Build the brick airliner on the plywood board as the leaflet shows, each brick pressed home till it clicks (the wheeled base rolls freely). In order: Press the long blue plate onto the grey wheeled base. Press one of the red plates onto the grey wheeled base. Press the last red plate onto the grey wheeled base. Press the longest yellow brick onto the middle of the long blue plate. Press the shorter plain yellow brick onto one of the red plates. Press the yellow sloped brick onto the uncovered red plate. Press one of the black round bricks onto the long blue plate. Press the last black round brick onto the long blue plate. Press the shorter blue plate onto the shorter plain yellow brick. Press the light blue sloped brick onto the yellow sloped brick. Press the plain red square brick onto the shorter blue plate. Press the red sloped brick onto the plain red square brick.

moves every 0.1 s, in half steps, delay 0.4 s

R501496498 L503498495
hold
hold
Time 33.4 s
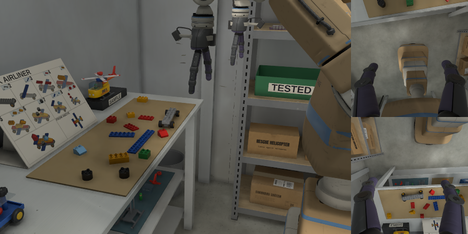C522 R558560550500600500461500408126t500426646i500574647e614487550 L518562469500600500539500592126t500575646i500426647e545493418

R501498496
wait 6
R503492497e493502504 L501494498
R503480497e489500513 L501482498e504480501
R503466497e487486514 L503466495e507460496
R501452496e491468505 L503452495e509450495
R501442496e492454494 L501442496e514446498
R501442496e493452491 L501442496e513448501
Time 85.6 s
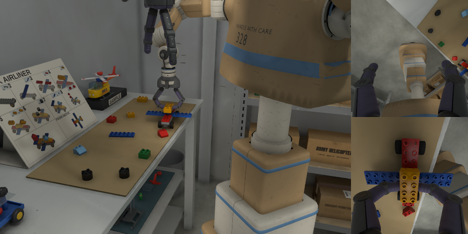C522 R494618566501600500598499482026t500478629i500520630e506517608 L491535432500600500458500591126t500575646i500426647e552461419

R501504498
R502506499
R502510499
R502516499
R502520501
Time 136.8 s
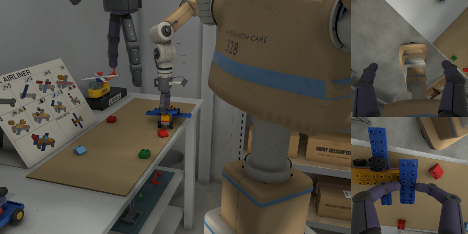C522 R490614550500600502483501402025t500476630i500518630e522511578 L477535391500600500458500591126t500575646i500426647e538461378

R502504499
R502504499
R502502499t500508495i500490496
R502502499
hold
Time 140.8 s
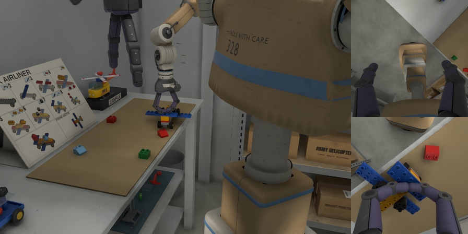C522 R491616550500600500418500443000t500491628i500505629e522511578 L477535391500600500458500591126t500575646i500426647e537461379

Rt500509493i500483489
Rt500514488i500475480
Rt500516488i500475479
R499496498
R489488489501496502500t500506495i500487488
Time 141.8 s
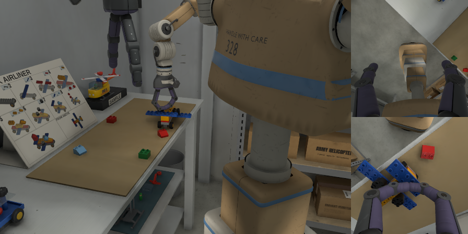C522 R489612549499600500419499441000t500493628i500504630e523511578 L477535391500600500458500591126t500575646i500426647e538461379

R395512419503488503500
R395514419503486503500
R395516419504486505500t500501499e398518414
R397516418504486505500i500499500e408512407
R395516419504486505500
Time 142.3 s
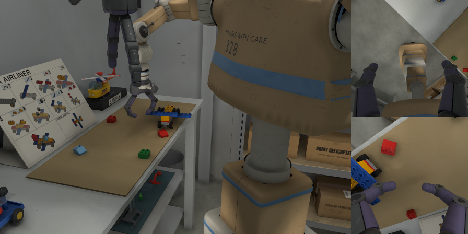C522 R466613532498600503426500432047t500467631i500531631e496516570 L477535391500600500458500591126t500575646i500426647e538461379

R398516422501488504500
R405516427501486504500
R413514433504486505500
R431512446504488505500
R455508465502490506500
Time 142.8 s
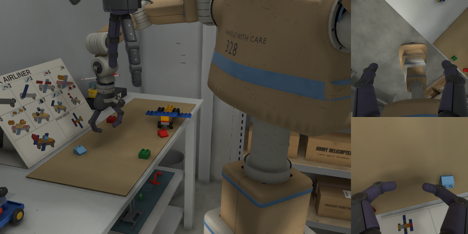C522 R437618510495600505435500424047t500468630i500531631e470520547 L477535391500600500458500591126t500575646i500426647e538461379

R481502484
R497498497
R502496499501498502500
hold
hold
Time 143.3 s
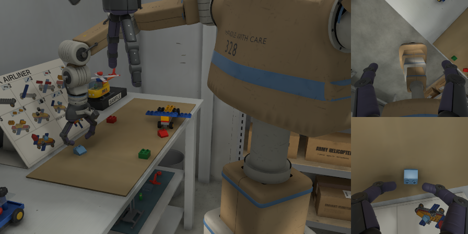C522 R419622496492599506443500418046t500468630i500531631e460525524 L477535391500600500458500591126t500575646i500426647e538461379

R502508501
R502520501
R501530502
R501534502
R502530501500498500500
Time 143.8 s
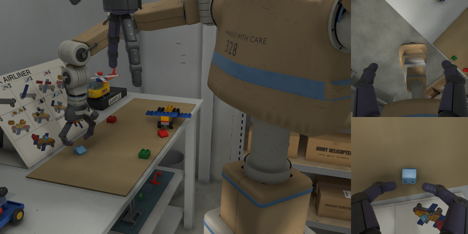C522 R418622496491599506444500417046t500468630i500531631e460525523 L477535391500600500458500591126t500575646i500426647e538461379

R504522499
R504510499
hold
hold
hold
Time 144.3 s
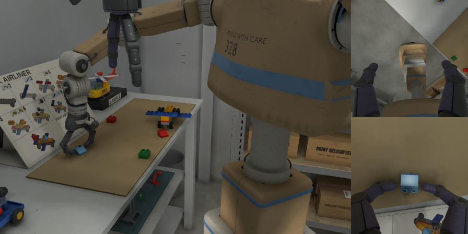C522 R418631497491599506445500417046t500468630i500531631e460530520 L477535391500600500458500591126t500575646i500426647e538461379

hold
Rt500504500i500495500
hold
Ri500495500
Rt500506500i500495500
Ri500495500
Ri500495500
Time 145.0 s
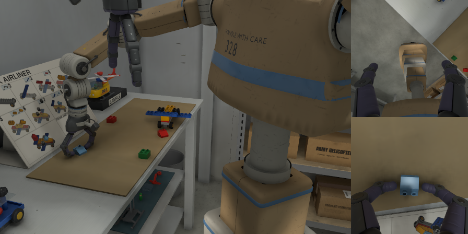C522 R418632497491599506445500417042t500470630i500529631e461531519 L477535391500600500458500591126t500575646i500426647e538461379

Rt500502500i500495500
Rt500500498i500496498
Rt500507496i500486493
Rt500514492i500477486
R504492501t500516492i500476485
R507476504500492500500t500518491i500475485e498482509
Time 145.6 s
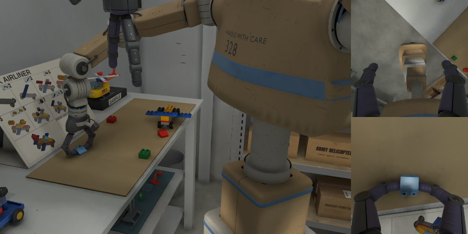C522 R418632497491599506445500417029t500476631i500522631e461531519 L477535391500600500458500591126t500575646i500426647e538461379

R515458510500480500500e500466529
R538448533500462500500
R563446557500444500500
R581452577500436500500
R592460587502436499500
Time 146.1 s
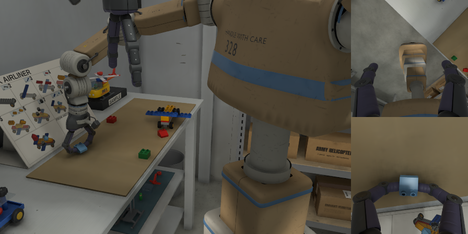C522 R419629498491599505449500414026t500477629i500520629e460529520 L477535391500600500458500591126t500575646i500426647e538461379

R595468588501440498500
R597472589501440498500
R595476590499442498500
R595480590500444500500
R598482591502444499500
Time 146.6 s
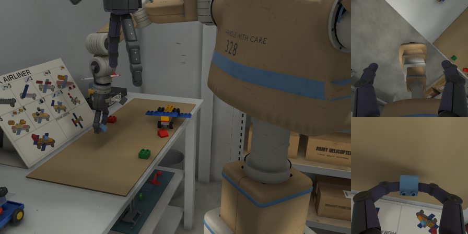C522 R437617515488599501497500400026t500478629i500520630e470519547 L477535392500600500458500591126t500575646i500426647e538461379

R596484592502444499500e631496555
R595486590499444498500e631498541
R598488591499442498500e628494527
R598490591502440499500e615484512
R595492590502436501500e604480502
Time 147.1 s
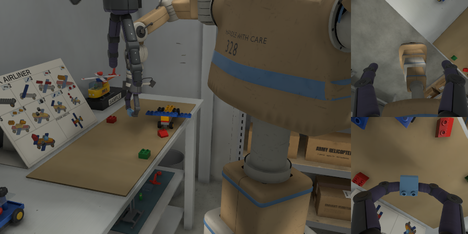C522 R461612539489599495547501412026t500478629i500520630e500516572 L477535391500600500458500591126t500575646i500426647e538461379

R587496584501434502500
R578502574500434500500
R556508553502446499500
R531512529502460499500
R511510509502480499500
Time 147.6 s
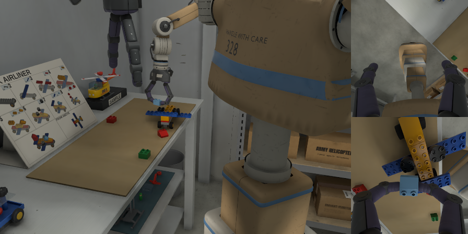C522 R485610563493599491586501449026t500478629i500520630e533513579 L477535391500600500458500591126t500575646i500426647e538461379

R506506500
R504502499
R502500499
hold
hold
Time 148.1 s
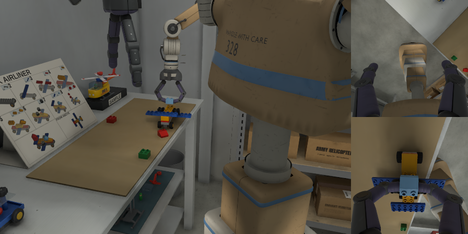C522 R495613573497599490598501482026t500478629i500520630e539509578 L477535391500600500458500591126t500575646i500426647e537461379

hold
R501504498498498501500
R501510496
R501510498500498500500
R501506498
R501504498
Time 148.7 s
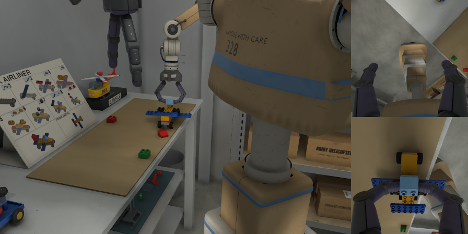C522 R495614573497599490598501482026t500478629i500520630e539509578 L477535391500600500458500591126t500575646i500426647e538461379

R502504499e498512501
R502508499
R502512499
R502516501
R502516501
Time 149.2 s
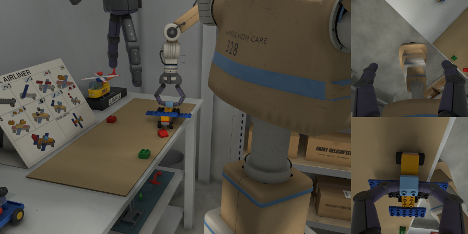C522 R495617573498599489599501483026t500478629i500520630e538510578 L477535391500600500458500591126t500575646i500426647e538461379

hold
hold
R502504499
R504498499
R504496499
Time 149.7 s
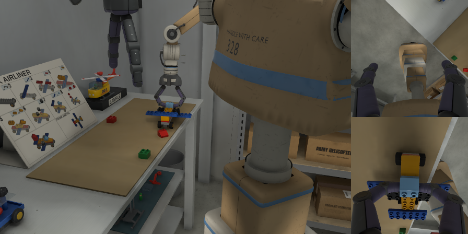C522 R495619573497599489599501483026t500478628i500521629e537512578 L477535391500600500458500591126t500575646i500426647e537461379

hold
hold
hold
hold
hold
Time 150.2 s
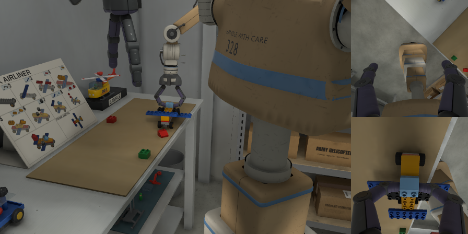C522 R495618573498599489599501483026t500478629i500520629e537512578 L477535392500600500458500591126t500575646i500426647e537461379

hold
hold
hold
hold
hold
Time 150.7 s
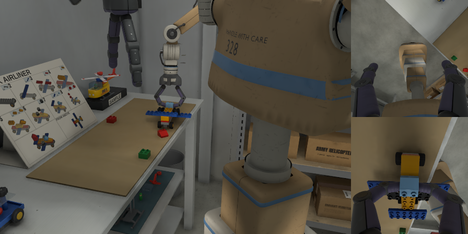C522 R495618573498599489599501483026t500478629i500520629e537512578 L477535391500600500458500591126t500575646i500426647e538461379

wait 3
R502496499t500511495i500481491
Rt500503499i500495499
R502494499t500498500i500501500
R501490498t500496500i500503500
R498476499500508500500t500493501i500507500
R489460499500522500500t500491501i500511500
R464458496500546500500t500494501
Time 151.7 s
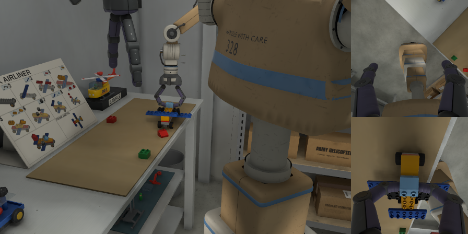C522 R495618573498599489599500483026t500478629i500520630e537512578 L477535391500600500458500591126t500575646i500426647e538461379

R433468491500566500500t500498500i500504500e470516504
R401488488500580500500
R382506487500586500500
R374518487500586500500
R373524485500584500500
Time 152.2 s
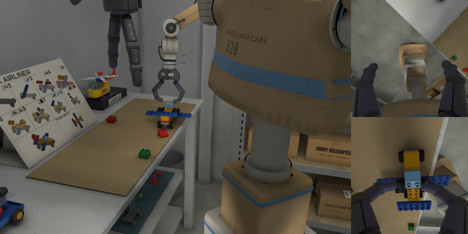C522 R491612573496599490594501467046t500468630i500530630e538510578 L477535391500600500458500591126t500575646i500426647e538461379

R373528485500586500500
R376528486501586502500
R391526488501582502500
R410524489501578502500
R444516493502560501500
